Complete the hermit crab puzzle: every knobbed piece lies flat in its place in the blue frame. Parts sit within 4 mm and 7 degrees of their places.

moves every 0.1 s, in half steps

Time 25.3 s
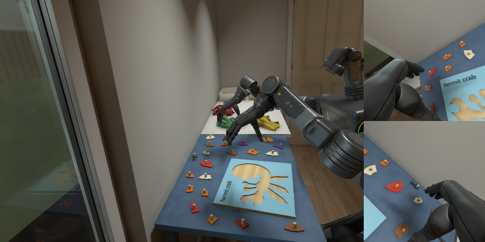C518 R557603547500600500401500514096t515488623i521606624m504606625r487607622l472604602e626595594 L552590450500600500599500486096t515512623i521394624m504394625r487393622l472396602e597574377

R502498500 L502498500
B503504496
B512514488
B523525477
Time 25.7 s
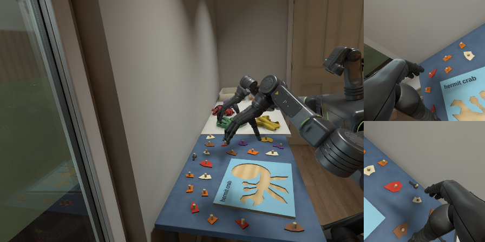C518 R556602548500600500401500516096t515488623i521606624m504606625r487607622l472604602e626595593 L549589451499600500599500484096t515512623i521394624m504394625r487393622l472396602e594574376

B532534468
B534538466
B532535468
B524527476
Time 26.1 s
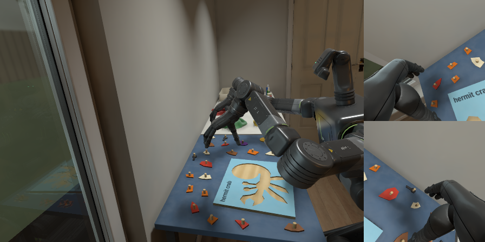C518 R545603545501600500403501526096t515488623i521606624m504606625r487607622l472604602e621595585 L528591450501600500597499474096t515512623i521394624m504394625r487393622l472396602e569575373

B513514486
hold
hold
hold
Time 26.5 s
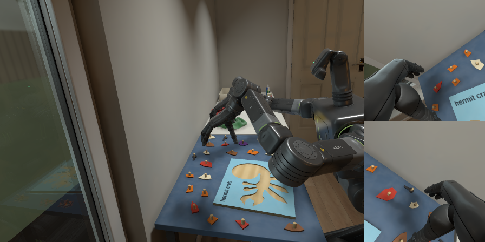C518 R547602547500600500404500527096t515488623i521606624m504606625r487607622l472604602e621595584 L529590452500600500596500473096t515512623i521394624m504394625r487393622l472396602e563574373

hold
hold
hold
hold
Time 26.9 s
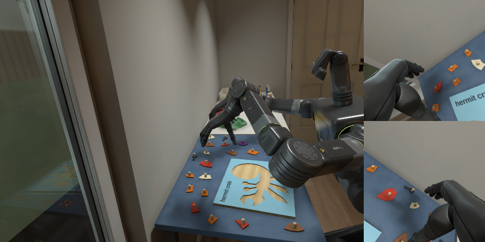C518 R545603547500600500404500527096t515488623i521606624m504606625r487607622l472604602e620595584 L527591451500600500596500473096t515512623i521394624m504394625r487393622l472396602e563574373

hold
hold
hold
Rm500498500
Ri498500500m500481499r500489501l500498501
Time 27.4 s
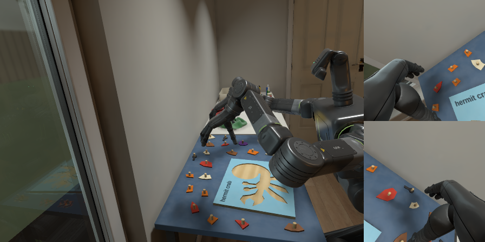C518 R546603547500600500404500527096t515488623i521606624m504606625r487607622l472604602e620595584 L527590451500600500596500473096t515512623i521394624m504394625r487393622l472396602e563574373

Ri496500500m500456485r500458494l502476507
Ri495500500m502446462r502437467l506446496
Rm502461457r503451448l507440467
Ri498500500m502484471l505464455
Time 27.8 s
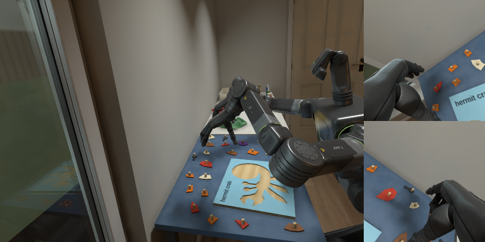C518 R546603547500600500404500527073t515488623i516604624m506547590r489542589l477547596e620595584 L527590451500600500596500473096t515512623i521394624m504394625r487393622l472396602e563574373

Rl501491466
Rm500499494l500501485
Ri500499500m500500495r500501495
Rt500506502i500494502 L504496490
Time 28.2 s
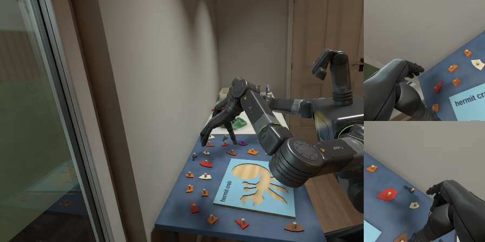C518 R546603547500600500404500527071t515488623i515605624m506543576r490539569l479539561e620595584 L527590451500600500596500473096t515512623i521394624m504394625r487393622l472396602e563574373

R502500498t500511501i500489501 L505494474500502500500
R502502498t500511501i500485501 L507492450500504500500
Rt500511500i500489500 L512490426500508500500
Rt500511500i500490500 L514488402500510500500
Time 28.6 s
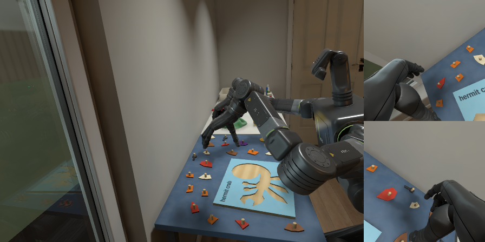C518 R546603547500600500404500527050t515501625i515589626m506543574r490540566l479539560e620596584 L529589441500600500595500470096t515512623i521394624m504394625r487393622l472396602e567576365

Rt500511500i500489500 L516490386500510500500
Rt500511500i500489500 L517492378500510500500
Rt500510500i500489500 L517494376500510500500
Rt500510500i500488500 L517500378500510500500
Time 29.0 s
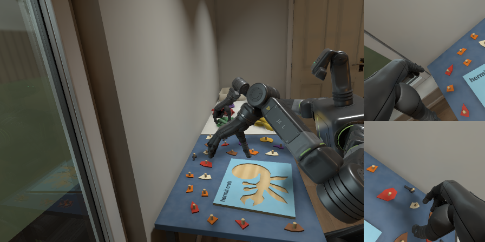C518 R546603546500600500404500527030t515515625i515576626m506543574r490540566l479539560e620596584 L531588416500600500593500463096t515512623i521394624m504394625r487393622l472396602e582581346

Rt500509500i500494500 L517504378500510500500
Rt500509500i500494500 L514506386500510500500
Rt500502499i500494499l500501499 L514508404500508500500
R502498502t501512497i502483496m500500498r500500498l501501498 L511506428498506500500
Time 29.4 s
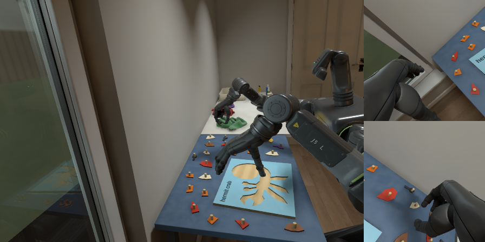C518 R546603546500600500404500527015t515524625i516566626m506543574r490540566l479539560e620596584 L534590392500600501590500456096t515512623i521394624m504394625r487393622l472396602e600586334

Rt500503500i500499500m500500501r500501500l501500500 L507502454498504500500
Rt500507499i500496499m500500499r500500499l500500499 L504500476
Rt499498501i498508501m500500501r500500501l500500501 L502500492
Ri499505501
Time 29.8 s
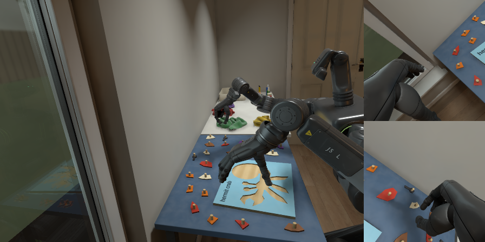C518 R545603547500600500404500527006t515531623i516560624m506543573r490540565l479539559e620596584 L535590385500600500589500455096t515512623i521394624m504394625r487393622l472396602e605586332

hold
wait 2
L504496502
R504496502 L506494502
hold
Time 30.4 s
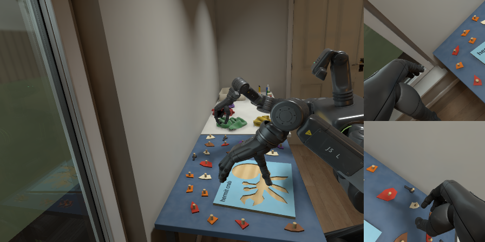C518 R546603546500600500404500527011t515528624i515565625m506543574r490540566l479539560e620596584 L535590385500600500589500455096t515512623i521394624m504394625r487393622l472396602e605586332

R504496502
hold
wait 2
R504500498498500500500
R506502492492500500500
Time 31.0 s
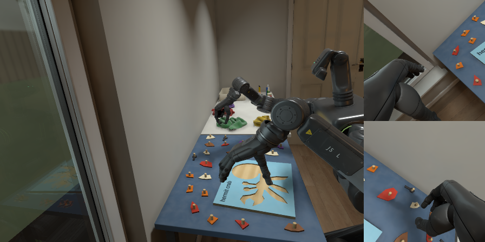C518 R546603546500600499404501527011t515528624i515565625m506543574r490540566l479539560e621596584 L535590385500600500589500455096t515512623i521394624m504394625r487393622l472396602e605586332

R508506486488500502500e510500506
R510508478482500502500e516496510
R515508472476502501500e520496512
R519510464470502499500e524498514
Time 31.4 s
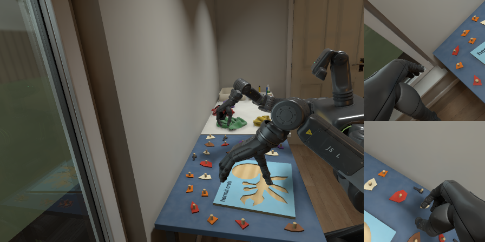C518 R548605540499599484404504528011t515528624i515565625m506543574r490540566l479539560e624595586 L535590385500600500589500455096t515512623i521394624m504394625r487393622l472396602e605586332

R525512459464502497500e528498517
R531512453458504495500e532498517
R537510447450508491500e536498517
R543506441444512485500e540498519
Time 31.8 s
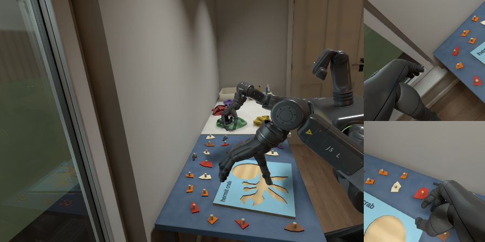C518 R555607528502588453406518528011t515528624i515565625m506543574r490540566l479539560e630595590 L535590385500600500589500455096t515512623i521394624m504394625r487393622l472396602e605586332

R551500439438514481500e544498519
R555494437433518475500e550498521
R559486439429522467500e552496519
R561476443425526460500e558496519 L502496502
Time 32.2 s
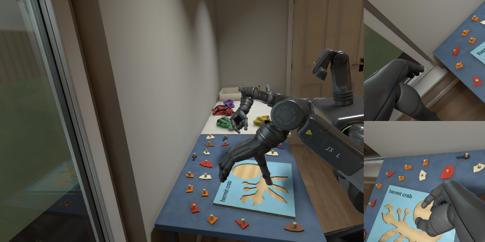C518 R566604513507553416417550525011t515528624i515565625m506543574r490540566l479539560e640594594 L535590385500600500589500455096t515512623i521394624m504394625r487393622l472396602e605586332

R559468449419530452500e562496517
R555462457415536442500e564496515
R549454469411540434500e568494513
R538452485409542428500e570494509
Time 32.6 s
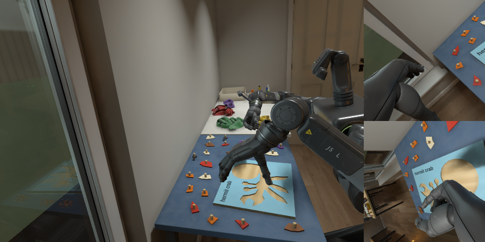C518 R576594504490493401452588498011t515528624i515565625m506543574r490540566l479539560e654593597 L535590385500600500589500455096t515512623i521394624m504394625r487393622l472396602e605586332

R522450498408544422500e570494509
R500442512404546420500e554494503
R466432523403546430500e524500501
R437426537407544444500e498498500
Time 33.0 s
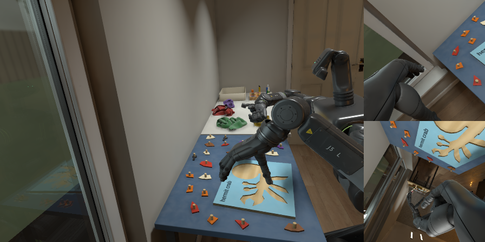C518 R571579508444449435491582443011t515528624i515565625m506543574r490540566l479539560e665592598 L536590385500600500589500455096t515512623i521394624m504394625r487393622l472396602e605586332

R421434548411544450500
R417450560413544448500
R425474564409542442500
R437500565405538434500
